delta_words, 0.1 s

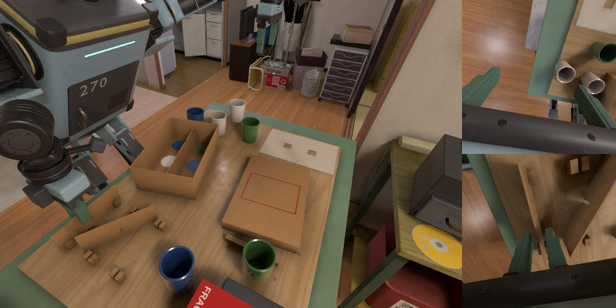R -298 410 284, 0 100 0, 90 0 -44, 20. L 127 211 834, 0 100 0, -44 0 -90, 110. Base. Camera 477, 2 64 77, 100 -4 0

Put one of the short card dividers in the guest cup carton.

R down 9 tipaway 0 L right 0 B500500500
